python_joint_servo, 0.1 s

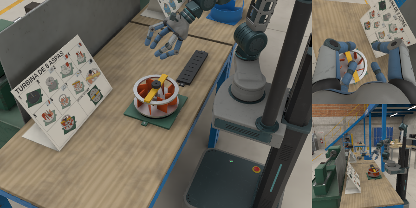R joints 72 -114 -17 122 -6 25 106, 418 160 311, 51 58 -64, 59 -78 -24, 64, tips 0 -42 157, 41 0 157, 0 42 158, -41 0 157. Torso joints 594. Base. Camera -61 1186 1070, 31 -66 -68, -91 -42 -1
arm.servo_j([1.251, -1.986, -0.305, 2.131, -0.098, 0.444, 1.851])
arm.gripper.move(0.064)
arm.move_thumb(0.000, -0.042, 0.157)
arm.move_index(0.041, 0.000, 0.157)
arm.move_middle(0.000, 0.042, 0.158)
arm.move_ring(-0.041, 0.000, 0.157)
torso.move(0.594)
base.move(0.000, 0.000, 0.000)

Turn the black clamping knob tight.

finish()
